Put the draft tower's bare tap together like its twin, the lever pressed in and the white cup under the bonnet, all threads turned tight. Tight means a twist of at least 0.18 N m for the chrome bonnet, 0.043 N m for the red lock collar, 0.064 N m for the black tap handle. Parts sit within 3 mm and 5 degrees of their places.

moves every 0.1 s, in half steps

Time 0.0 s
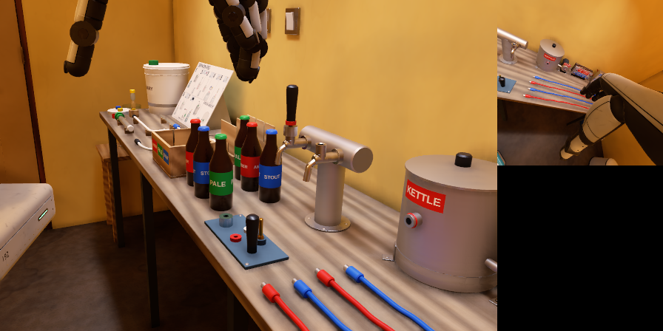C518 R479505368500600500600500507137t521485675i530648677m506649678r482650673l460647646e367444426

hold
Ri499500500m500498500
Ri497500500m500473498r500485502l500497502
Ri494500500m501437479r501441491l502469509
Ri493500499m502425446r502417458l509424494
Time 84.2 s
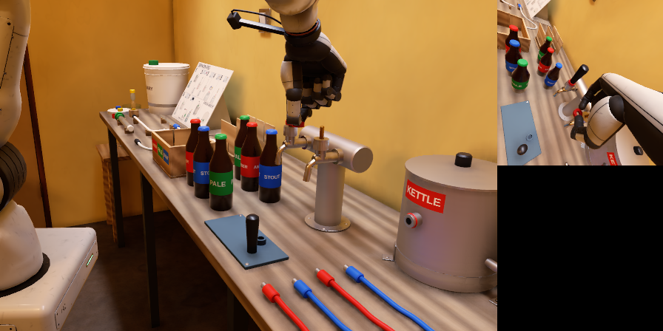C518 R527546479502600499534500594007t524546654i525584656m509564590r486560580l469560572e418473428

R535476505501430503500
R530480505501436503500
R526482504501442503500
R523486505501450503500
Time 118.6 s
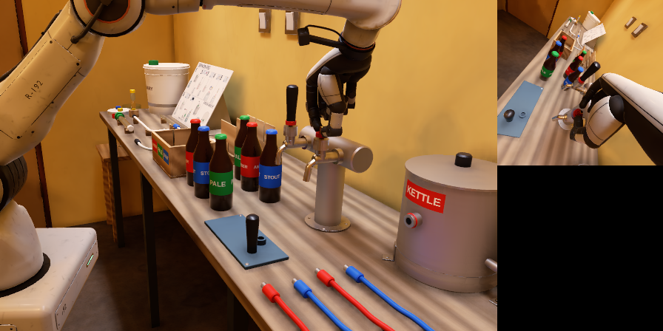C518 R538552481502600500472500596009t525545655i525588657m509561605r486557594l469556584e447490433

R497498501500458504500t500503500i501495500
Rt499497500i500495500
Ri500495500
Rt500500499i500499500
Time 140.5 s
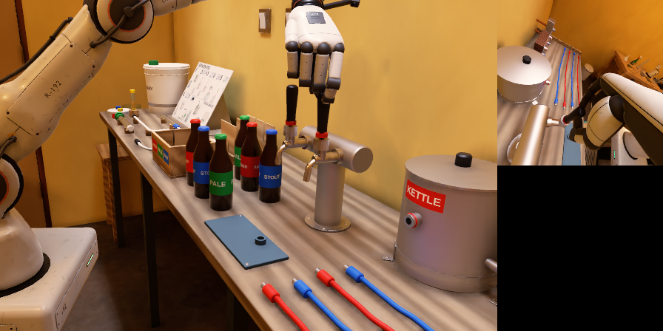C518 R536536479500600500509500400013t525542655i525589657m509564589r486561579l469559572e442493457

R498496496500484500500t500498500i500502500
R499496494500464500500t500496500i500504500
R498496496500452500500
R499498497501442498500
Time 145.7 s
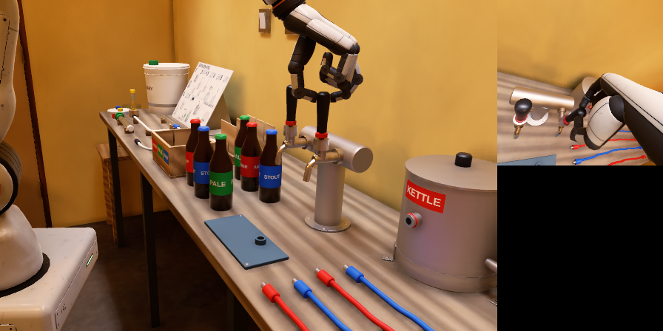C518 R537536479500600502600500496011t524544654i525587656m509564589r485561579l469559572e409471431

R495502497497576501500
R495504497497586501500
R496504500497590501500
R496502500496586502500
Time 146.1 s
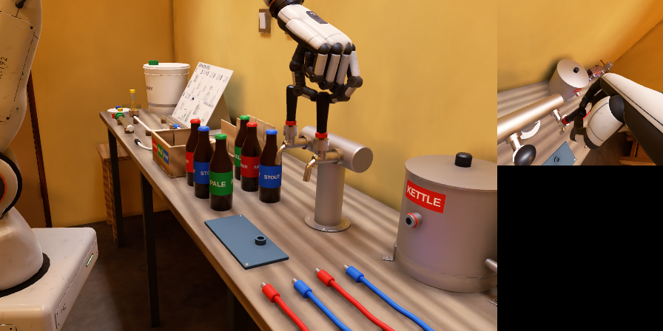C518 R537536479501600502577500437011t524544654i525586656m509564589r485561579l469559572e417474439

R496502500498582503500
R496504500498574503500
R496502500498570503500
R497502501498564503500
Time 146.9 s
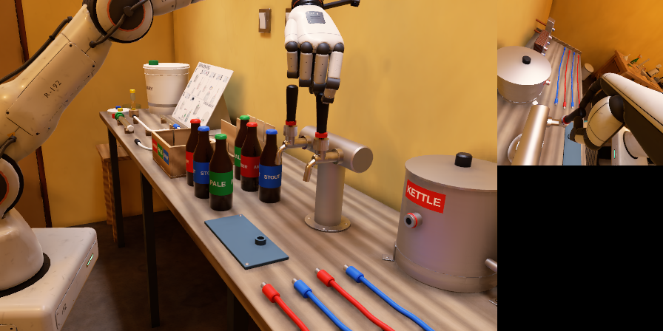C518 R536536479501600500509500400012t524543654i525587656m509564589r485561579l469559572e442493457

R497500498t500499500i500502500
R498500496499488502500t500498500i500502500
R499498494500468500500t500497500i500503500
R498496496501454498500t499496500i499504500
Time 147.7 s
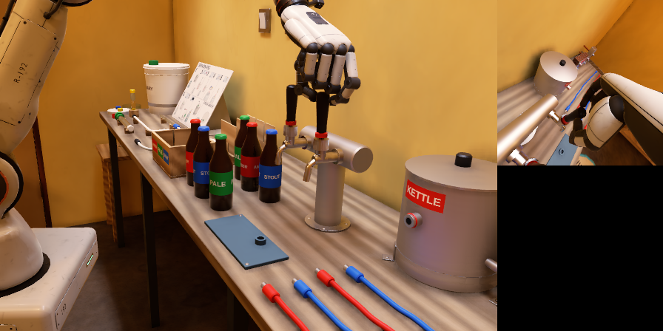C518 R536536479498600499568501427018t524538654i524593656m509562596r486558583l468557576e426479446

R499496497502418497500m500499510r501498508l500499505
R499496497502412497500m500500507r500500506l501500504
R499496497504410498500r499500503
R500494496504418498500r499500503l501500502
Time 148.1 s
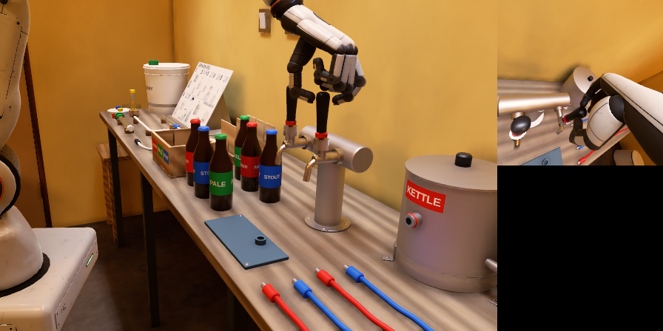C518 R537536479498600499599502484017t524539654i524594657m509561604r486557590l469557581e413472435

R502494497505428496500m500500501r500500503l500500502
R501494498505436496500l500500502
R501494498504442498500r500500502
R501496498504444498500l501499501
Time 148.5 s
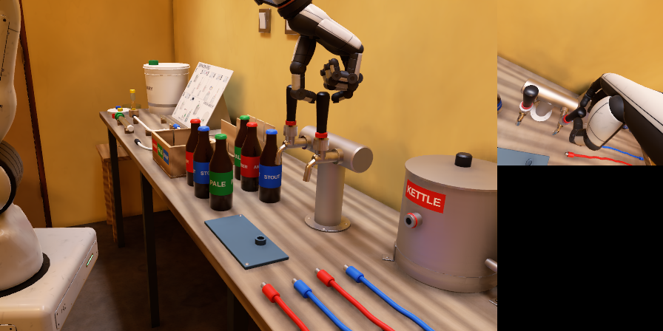C518 R537536479500600499595501531017t524539654i524594657m509561605r486557594l469557583e410471431

R501498498504444498500l501499501
R501496498503442499500l501499501
R501496498503442499500
R501498498503438499500
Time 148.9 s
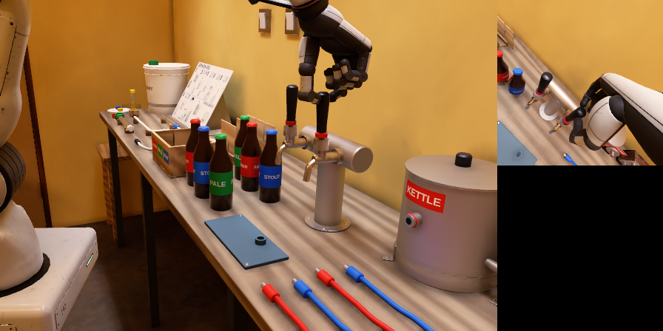C518 R538536479501600499572500569017t524539654i524594657m509561605r486557594l470555584e415472430

R500498500502436501500
R500496500502430501500
R499498502502424501500
R498498499503422502500
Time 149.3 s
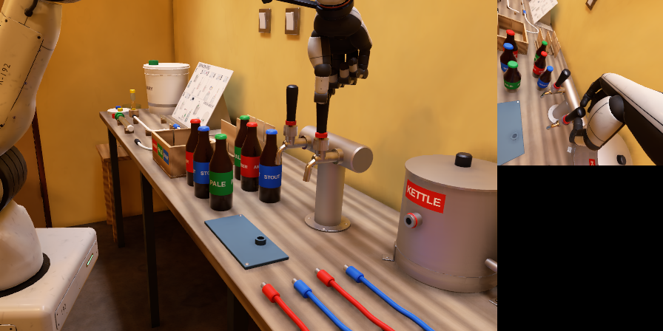C518 R538536480502600499526500597017t524539654i524594657m509561605r486557594l470555584e429478430

R497498501502422504500
R498498499501426503500t500504500i500495500
R497500501501434503500t500505500
R497500501500446504500i501495500
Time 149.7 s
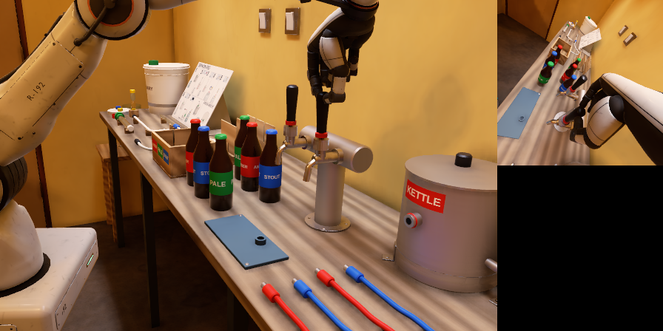C518 R538536480502600501473500596012t524543654i525590657m509561605r486557594l470555584e449491432

R497500501500468504500i501495500
Rt500499500i500498499
Rt501503498i501495497m500501497r500501497l500501497
Rt501508496i501492495m500499495r500500496l501500496
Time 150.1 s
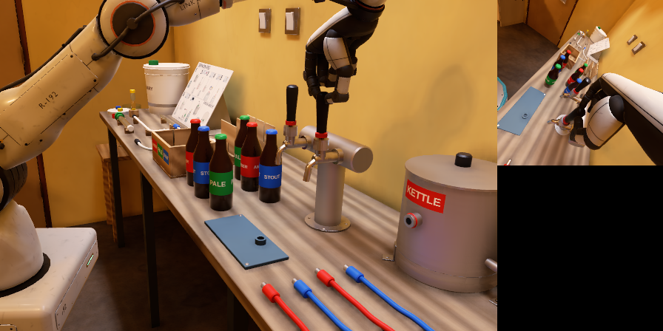C518 R538536481501600501464500593010t524543654i525588656m509562603r486557592l470556582e455498434

Rt501509496i501491496m500500495r500500496l501501496
Rt501510497i501490497m500500495r500500496l501501496
R497496498498506499500m500500495r500500496
R498498496498526499500m500500496r500501496l500501497
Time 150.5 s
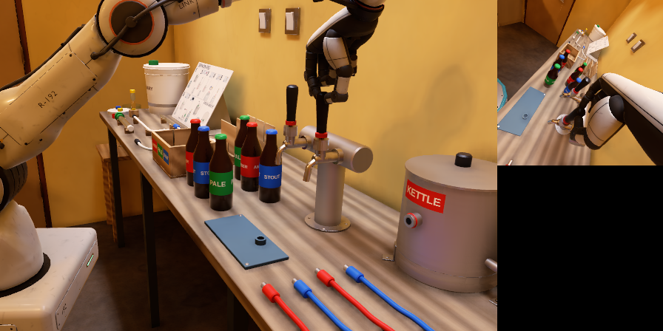C518 R538536481500600500469500595009t524544654i525587656m509561596r486557587l470557578e455497434

R498500496500546500500i502491496m500500496r500501496l500501497
R499500494501562498500m500500496r500501496l500501497
R500500496502572497500m500501496r499501496l500501497
R499500494502576497500
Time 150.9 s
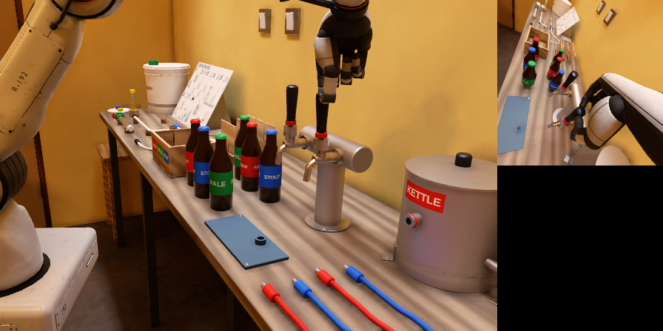C518 R538536480499600500516500599009t524544654i526587656m509562591r486558582l469559574e439484431

R499500494500578496500m500502498r499502497l500501498
R499502494500576496500
R496502495500570496500
R496500495499566497500m500500499r500502499
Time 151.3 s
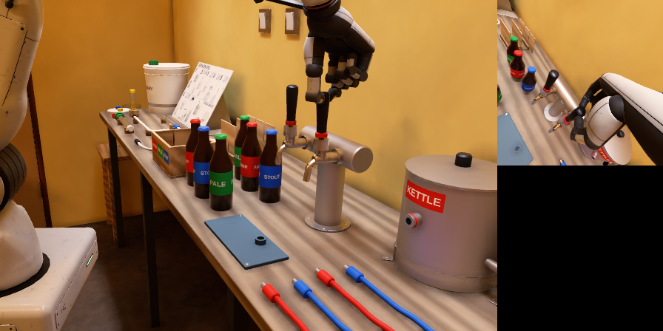C518 R538536479499600500566500575010t524544654i526586656m509564590r486560580l469560572e421474430

R495500497499562497500
R497502498499558497500
R497500498499558497500
R497500498498558496500
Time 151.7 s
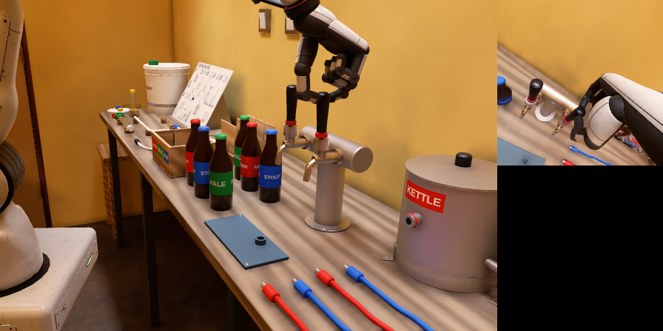C518 R538536479499600501592500539010t524544654i526586656m509564589r486561579l469560572e411472430

R497502498497558498500
R495502497498558499500
R497502498498562499500
R497502498498566499500
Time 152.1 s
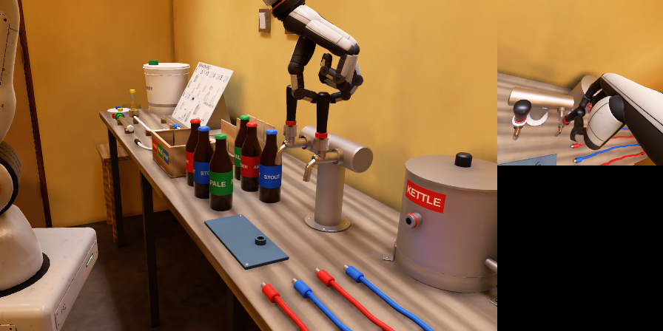C518 R537536479500600502600500493010t524544654i526586656m509564589r486561579l469560572e409471431

R496502500497576501500
R496502500497588501500
R496502500497590501500
R496502500496584502500
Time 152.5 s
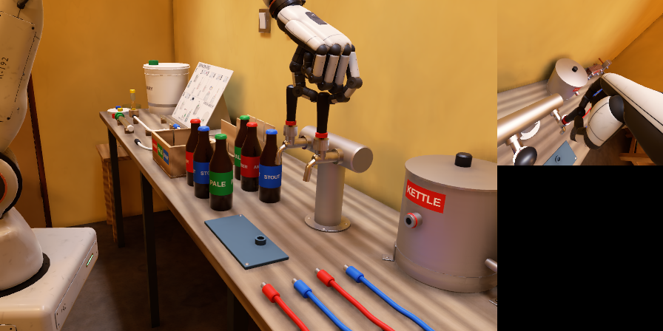C518 R536536479501600502576500435010t524544654i526586656m509564589r486561579l469560572e417474439

R497502501498580503500t503510496
R497502501498574503500
R497502501498568503500
R497500501498562503500
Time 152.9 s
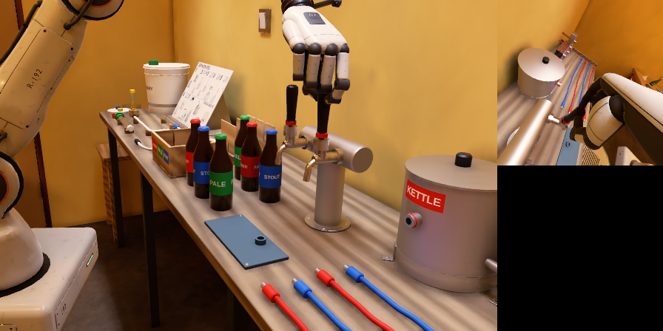C518 R536536479501600501530500405010t525544654i526587656m509564589r486561579l469560572e432484451

R497500498498556503500t501509497i501492497
R498502499501536503500t500504499i500496499
R498500499501514503500t500499500i500500499
Ri500501500
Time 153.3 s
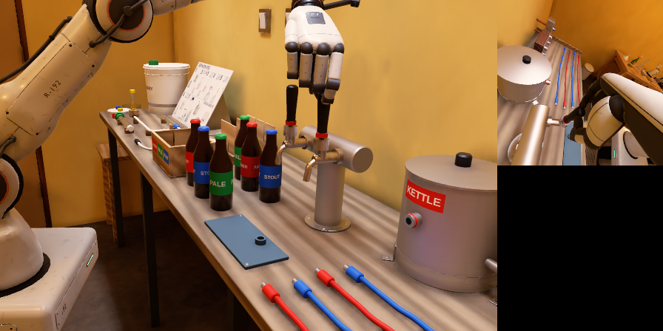C518 R536536479501600500509500400012t525542654i525588656m509564589r486561579l469560572e442493457

Rt500499500i500502500
R498498496500484500500t500498500i500502500
R499498494500464500500t500496500i500504500
R499496494500452500500t500496500
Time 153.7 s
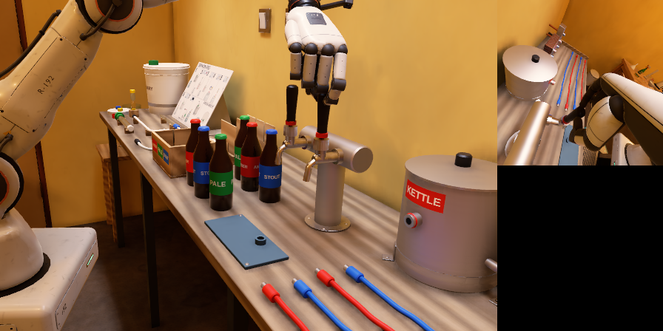C518 R536536479499600500526500403017t525539654i525591656m509564589r486561579l469560572e438489454

R499496497501440498500
R498496499501432498500t500501500i499502500m500499507r500499502l500499502
R497494498502426497500m500497510r500497509l501497507
R499496497502420497500m500498511r500498506l500498505
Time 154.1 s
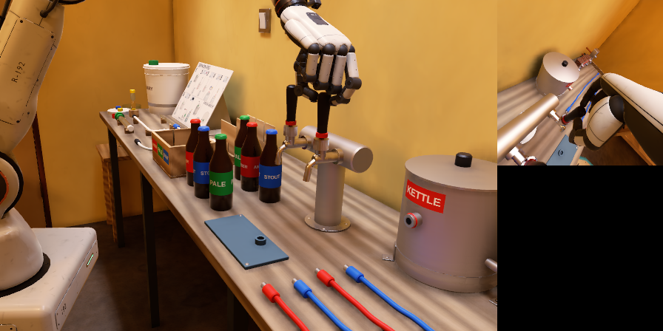C518 R536536479499600499571500430017t525539654i524594656m509561597r486558585l469557577e424478445

R500496496502416497500m499500508l501498508
R502496497504410498500m499501506r500500503l501499506
R501494498504412498500l501498504
R499494497505422496500r500500503l501500502
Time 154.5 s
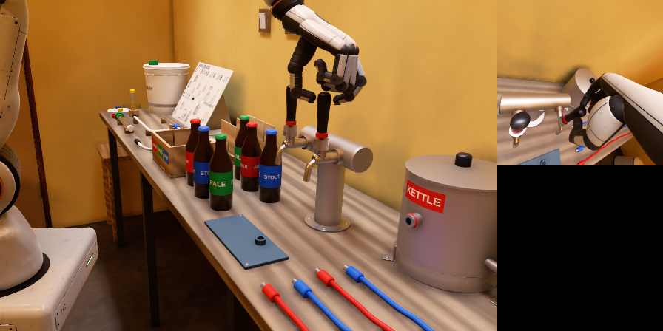C518 R537536479498600499599501489017t525539654i524594656m508562604r486558589l470555583e412472434

R499496497505432496500r500500503
R501496498504440498500m500500501r500500503
R501496498504442498500r500500503
R501496498504444498500r500499502
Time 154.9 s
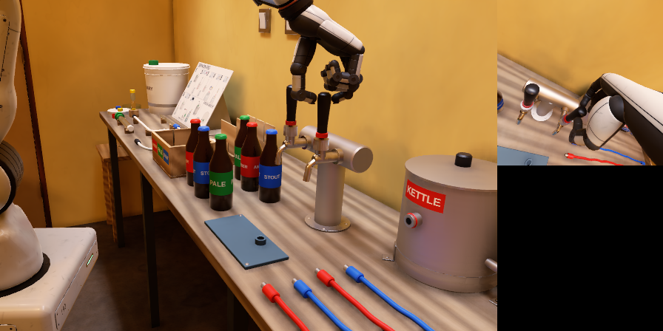C518 R538536479500600499594501534017t525539654i524594656m509561605r486558593l470556584e410471430

R501496498504444498500
R500496500503442499500
R500496500503440499500
R500498500503438499500
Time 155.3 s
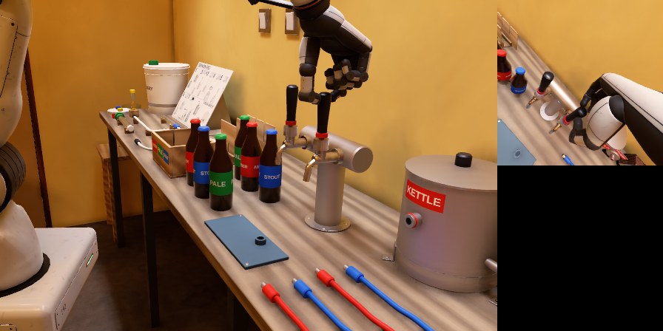C518 R538536480501600499570500572017t525539654i524594656m509561605r486557594l470556584e416473430

R501498498502436501500
R500498500502428501500
R499498502502422501500
R497498501501422503500
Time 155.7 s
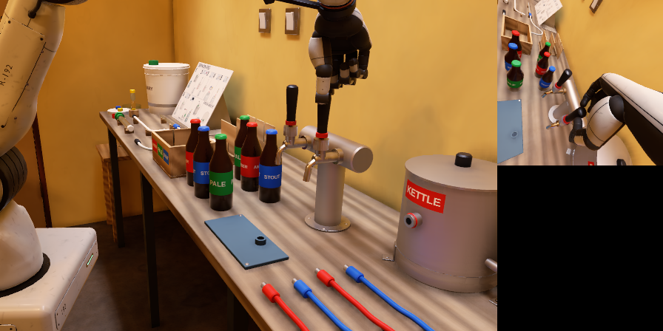C518 R538536480502600499521500598017t525539654i524594656m509561605r486557594l470556584e431478430

R497498501501424503500
R497500501502430504500t500505500i501495500
R497500501500436504500
R497500501500452504500i501495500
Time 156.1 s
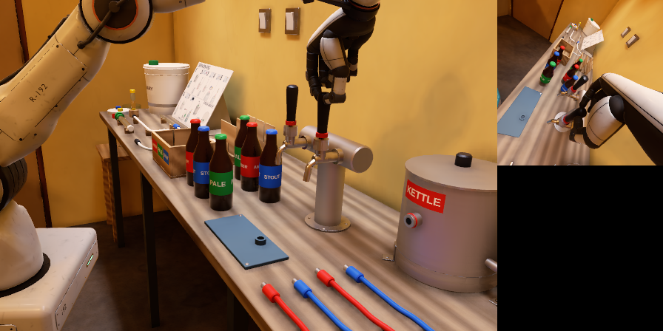C518 R538536480502600500471500596011t525543654i525590657m509561605r486557594l470556584e450492433

R497500501500476504500t499497500i500495500
Rt499498500i499499500
R497498498t500503499i500496498m500500498r500500498l500500498
Rt501508497i501493496m500500495r500500496l500500496
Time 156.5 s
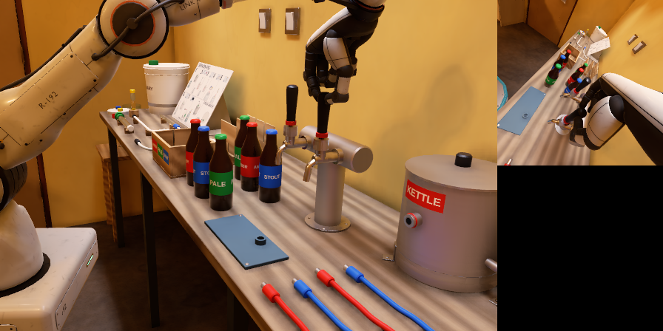C518 R538536481501600500465500594011t524543654i525588656m509561604r486557592l470556583e455498434

Rt501509497i502491496r500500496l501500496
Rt501510497i502490496m500500495r500500496l501501496
R497498498500510500500m500500496r500500496l501501496
R499498497500532500500m500500496r500501496
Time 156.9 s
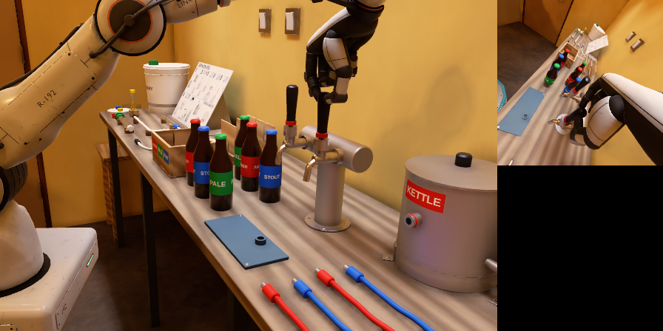C518 R538536480500600500471500596009t524544654i525587656m509561597r486557587l470557578e454496434

R499498497501552498500m500500496r500501496l500501497
R499500494501566498500i501490496m500500496r499501496l500501497
R499500494501574498500m500500496r499501496l500501497
R499500494502576497500m500501496l500501497
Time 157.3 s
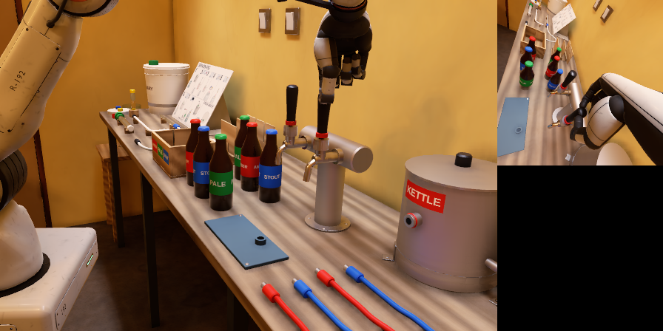C518 R538536480499600500514501599009t524544654i525587656m509562593r486558582l470558574e438483431

R499500494500578496500r500502498l500501498
R499502494500574496500m500502498l500501499
R498502496500568496500
R496500495500566496500r499502499
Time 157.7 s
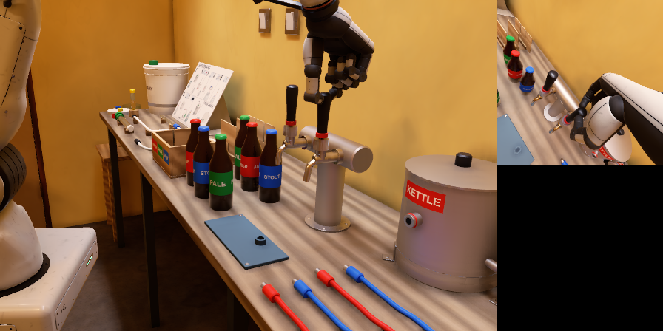C518 R538536480499600501569500572010t525544654i525587656m509564589r486560580l469559572e420474430

R496500495499562497500
R498502496499558497500
R498502496498558496500
R496502495497556498500
